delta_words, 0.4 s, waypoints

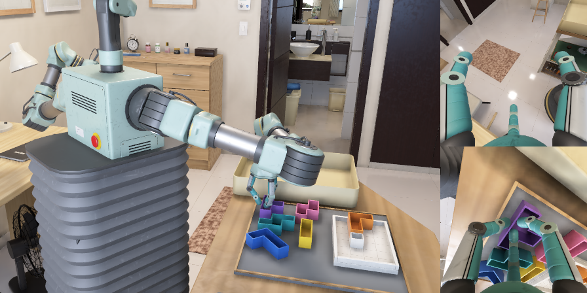R 149 614 1192, 0 100 0, 98 0 -22, 15, tips 0 -15 146, 13 8 146, -13 8 146. L -445 384 1799, 79 56 26, 51 -35 -79, 142, tips 0 82 147, 71 -41 147, -71 -41 147. Base. Camera 655, 1 34 94, 100 -2 0

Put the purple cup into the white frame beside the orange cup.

R right 0 close 12t500507500i495497500m505497500 L right 0 tipaway 0 B500500500
